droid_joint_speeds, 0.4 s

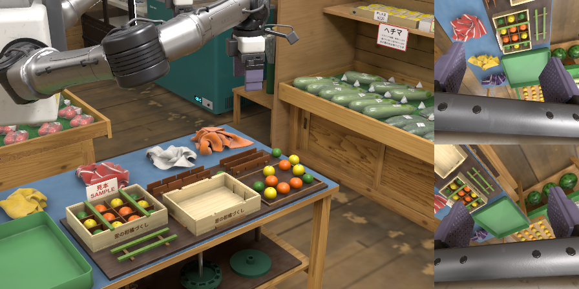R joints 117 51 -103 93 107 -97 42, 537 -314 608, 0 0 -100, 0 -100 0, 94. L joints 114 39 -92 109 112 -96 71, 458 150 622, 0 0 -100, 0 -100 0, 94. Torso joints 565. Base. Camera 218 -1475 1019, 19 88 -44, 98 -21 0

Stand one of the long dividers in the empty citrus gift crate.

[0.00, 0.00, 0.00, 0.00, 0.00, -0.01, -0.01, 0.00, 0.00, -0.01, 0.00, 0.00, 0.00, 0.01, 0.01, 0.00, 0.000, 0.256, 0.112, -0.615]
